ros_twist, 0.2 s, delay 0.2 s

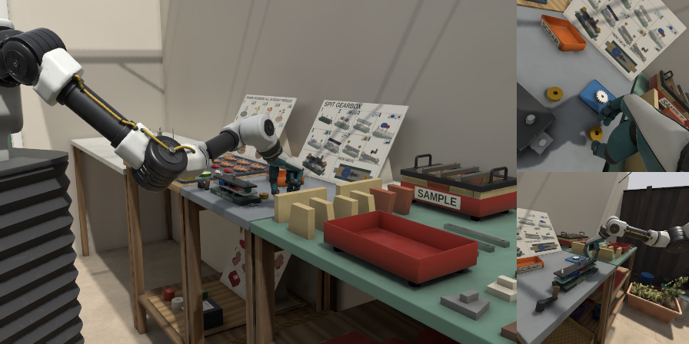R 507 -549 36, 0 0 -100, 89 -45 0, 34, tips 14 23 124, 24 72 126, 6 71 125, -10 42 58, -22 40 54. Base. Camera -785 -1014 386, 90 38 -20, 38 -92 -1

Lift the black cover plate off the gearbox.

twist: {linear: {x: 0.064, y: 0.209, z: 0.081}, angular: {x: -0.01, y: -0.01, z: -0.20}}
gripper: {position: 0.056}
thumb: {thumb_x: 0.000, thumb_y: 0.000, thumb_z: 0.000}
index: {index_x: 0.000, index_y: 0.000, index_z: 0.000}
middle: {middle_x: 0.000, middle_y: 0.000, middle_z: 0.000}
ring: {ring_x: 0.000, ring_y: 0.000, ring_z: 0.005}
little: {little_x: -0.001, little_y: 0.000, little_z: 0.006}
cmd_vel: {linear: {x: 0.000, y: 0.000}, angular: {z: 0.00}}
